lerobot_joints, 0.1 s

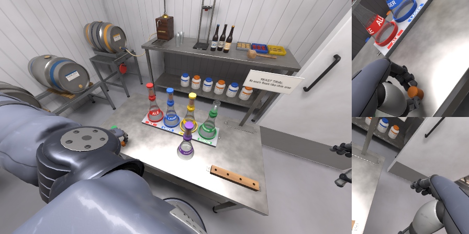R joints 91 64 -78 125 -115 82 -119, 499 -239 342, 0 0 -100, 100 0 0, 96, tips 15 -12 123, 21 106 124, 4 106 125, -13 107 122, -28 104 102. L joints 57 112 -128 108 67 16 5, 184 533 37, 0 0 -100, -100 8 0, 17, tips 15 -31 124, 24 -63 125, 6 -62 125, -10 -40 62, -21 -40 56. Torso joints 755. Head 39 48. Camera 111 50 684, 52 42 -75, 63 -78 0
{"right_j1.pos": 90.8, "right_j2.pos": 64.1, "right_j3.pos": -78.4, "right_j4.pos": 125.0, "right_j5.pos": -115.0, "right_j6.pos": 81.6, "right_j7.pos": -118.8, "right_grip.pos": 100, "right_thumb_x.pos": 15.0, "right_thumb_y.pos": -12.0, "right_thumb_z.pos": 123.1, "right_index_x.pos": 21.1, "right_index_y.pos": 105.6, "right_index_z.pos": 124.2, "right_middle_x.pos": 3.9, "right_middle_y.pos": 106.3, "right_middle_z.pos": 125.3, "right_ring_x.pos": -12.5, "right_ring_y.pos": 106.7, "right_ring_z.pos": 121.6, "right_little_x.pos": -28.1, "right_little_y.pos": 104.4, "right_little_z.pos": 102.2, "left_j1.pos": 57.1, "left_j2.pos": 111.7, "left_j3.pos": -127.8, "left_j4.pos": 107.6, "left_j5.pos": 67.3, "left_j6.pos": 15.6, "left_j7.pos": 5.2, "left_grip.pos": 17, "left_thumb_x.pos": 15.4, "left_thumb_y.pos": -30.5, "left_thumb_z.pos": 123.9, "left_index_x.pos": 23.6, "left_index_y.pos": -62.6, "left_index_z.pos": 125.0, "left_middle_x.pos": 6.3, "left_middle_y.pos": -61.7, "left_middle_z.pos": 125.0, "left_ring_x.pos": -9.8, "left_ring_y.pos": -40.0, "left_ring_z.pos": 61.7, "left_little_x.pos": -20.8, "left_little_y.pos": -39.9, "left_little_z.pos": 55.8, "t1.pos": 754.8, "pan.pos": 38.9, "tilt.pos": 48.5}

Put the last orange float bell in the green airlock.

{"right_j1.pos": 90.7, "right_j2.pos": 64.1, "right_j3.pos": -78.5, "right_j4.pos": 125.0, "right_j5.pos": -115.0, "right_j6.pos": 81.6, "right_j7.pos": -118.8, "right_grip.pos": 100, "right_thumb_x.pos": 14.9, "right_thumb_y.pos": -12.0, "right_thumb_z.pos": 123.1, "right_index_x.pos": 21.1, "right_index_y.pos": 105.6, "right_index_z.pos": 124.3, "right_middle_x.pos": 3.9, "right_middle_y.pos": 106.3, "right_middle_z.pos": 125.3, "right_ring_x.pos": -12.6, "right_ring_y.pos": 106.7, "right_ring_z.pos": 121.6, "right_little_x.pos": -28.2, "right_little_y.pos": 104.3, "right_little_z.pos": 102.2, "left_j1.pos": 53.3, "left_j2.pos": 115.3, "left_j3.pos": -119.4, "left_j4.pos": 112.8, "left_j5.pos": 65.4, "left_j6.pos": 10.5, "left_j7.pos": 8.1, "left_grip.pos": 2, "left_thumb_x.pos": 16.2, "left_thumb_y.pos": -39.6, "left_thumb_z.pos": 121.7, "left_index_x.pos": 22.8, "left_index_y.pos": -57.2, "left_index_z.pos": 123.7, "left_middle_x.pos": 6.3, "left_middle_y.pos": -56.6, "left_middle_z.pos": 123.7, "left_ring_x.pos": -9.8, "left_ring_y.pos": -40.0, "left_ring_z.pos": 58.7, "left_little_x.pos": -20.7, "left_little_y.pos": -39.9, "left_little_z.pos": 53.8, "t1.pos": 754.9, "pan.pos": 39.1, "tilt.pos": 48.4}
